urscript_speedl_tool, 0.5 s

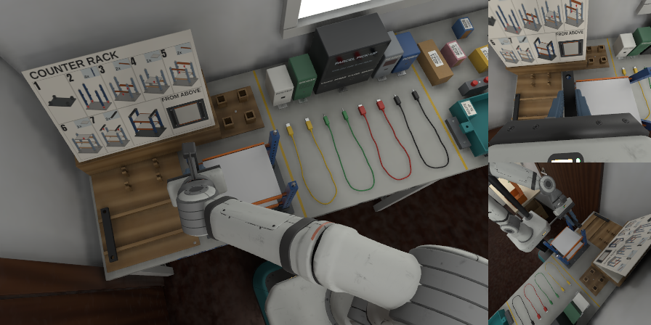R -119 764 234, -18 82 55, 96 1 29, 21. Camera 1894, -1 95 32, 100 1 0

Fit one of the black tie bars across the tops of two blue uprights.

speedl(in_tool([0.011, 0.226, 0.019, -0.01, 0.00, 0.00]), a=5)
rq_move(254)
